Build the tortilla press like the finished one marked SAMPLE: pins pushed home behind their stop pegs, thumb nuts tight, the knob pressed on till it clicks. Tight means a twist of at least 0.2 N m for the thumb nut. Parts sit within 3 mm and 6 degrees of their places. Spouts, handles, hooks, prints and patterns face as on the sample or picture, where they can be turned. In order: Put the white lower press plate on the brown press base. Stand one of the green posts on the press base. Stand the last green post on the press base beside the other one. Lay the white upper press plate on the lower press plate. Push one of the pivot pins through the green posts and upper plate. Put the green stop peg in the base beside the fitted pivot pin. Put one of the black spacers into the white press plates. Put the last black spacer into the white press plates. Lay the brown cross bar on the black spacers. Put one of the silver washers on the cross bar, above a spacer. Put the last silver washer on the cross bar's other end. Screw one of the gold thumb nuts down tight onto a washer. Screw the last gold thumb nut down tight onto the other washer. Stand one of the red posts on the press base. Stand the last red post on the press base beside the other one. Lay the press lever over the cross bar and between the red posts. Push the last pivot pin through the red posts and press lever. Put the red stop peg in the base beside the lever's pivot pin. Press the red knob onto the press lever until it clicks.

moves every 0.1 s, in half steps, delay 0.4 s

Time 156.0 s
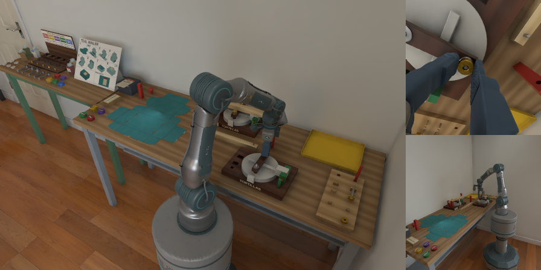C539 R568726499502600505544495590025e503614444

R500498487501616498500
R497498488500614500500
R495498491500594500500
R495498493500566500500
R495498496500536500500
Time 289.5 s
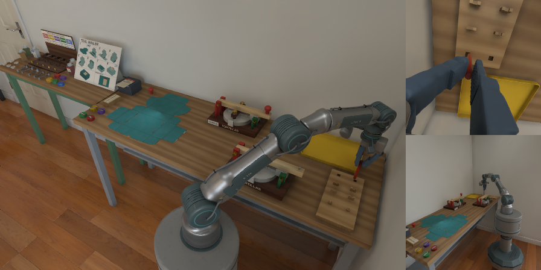C539 R658717468500600501420499561010e567650438

R395466513500498503500
R394466514
R393466514501498502500
R393466514
R395464515
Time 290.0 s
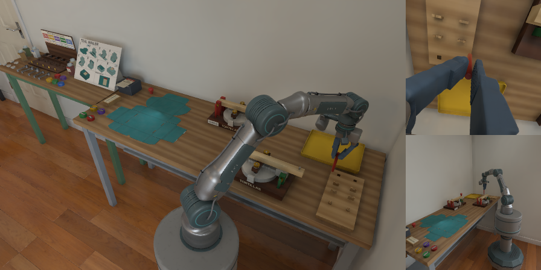C539 R631709472500600500420500560010e544629435

R395464515498498501500
R395466515
R393468515501498502500
R393470515
R393476514
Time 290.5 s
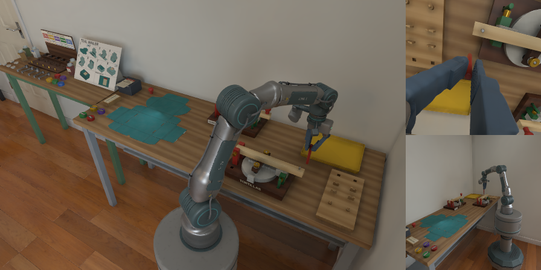C539 R603701475500600501419500559010e521617430

R391482515500498503500
R391488515
R391494515
R389498515501498502500
R390500517
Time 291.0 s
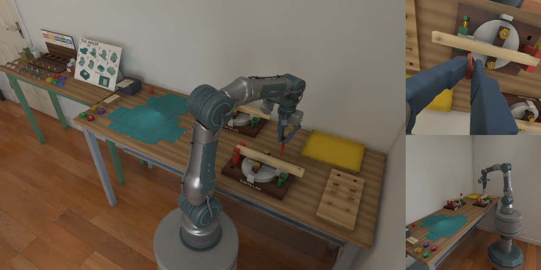C539 R571693480500600500418500557010e497612418

R390500516
R395504515501498504500
R414516512
R439530509
R467546505501500502500
